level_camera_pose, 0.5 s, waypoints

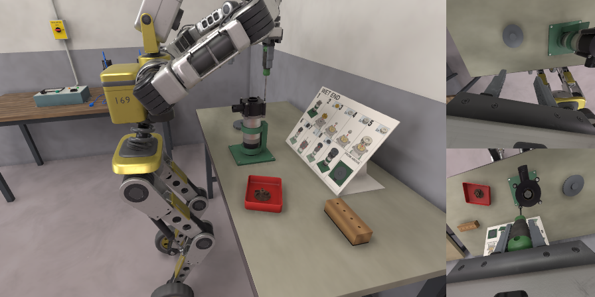R 157 166 919, 1 100 0, -19 0 98, 32. L 34 197 1193, 0 100 0, -14 0 -99, 58. Base. Camera 565, -1 49 87, 100 2 0
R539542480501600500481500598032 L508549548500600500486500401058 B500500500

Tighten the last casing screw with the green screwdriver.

R540543480500600499582501558023 L509549548500600500486500401058
